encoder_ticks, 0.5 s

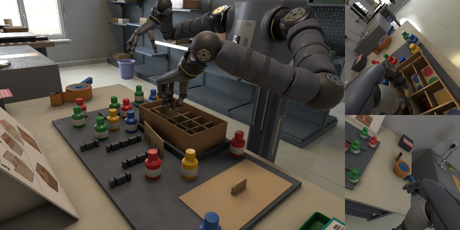R joints 56 58 -38 130 57 -98 54, 472 -246 191, 0 0 -100, 100 0 0, 96, tips 15 -12 123, 21 106 124, 4 106 125, -13 107 122, -28 104 102. L joints 49 51 -37 97 91 -77 -41, 537 229 109, 6 -4 -100, -30 95 -6, 13, tips 14 -33 124, 24 -60 125, 6 -61 125, -10 -41 61, -21 -39 55. Torso joints 631. Base. Camera 824 847 386, -38 -83 -41, -91 41 3
2682,2711,1621,3532,2701,930,2657,96,15,-12,123,21,106,124,4,106,125,-13,107,122,-28,104,102,2603,2629,1625,3156,3082,1166,1582,13,14,-33,124,24,-60,125,6,-61,125,-10,-41,61,-21,-39,55,631,0,0,2048

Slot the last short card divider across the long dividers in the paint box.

2681,2711,1621,3532,2701,930,2657,96,15,-12,123,21,106,124,4,106,125,-13,107,122,-28,104,102,2612,2643,1621,3185,2950,1216,1845,14,14,-32,124,24,-61,125,7,-62,125,-10,-41,65,-21,-39,58,631,0,0,2048
